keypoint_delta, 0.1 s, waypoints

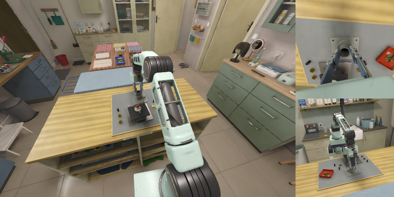R -77 564 671, -1 100 0, 83 1 56, 38. Base. Camera 649, 0 69 72, 100 0 0

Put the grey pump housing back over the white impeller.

R500470500506501505494501496 B500500500
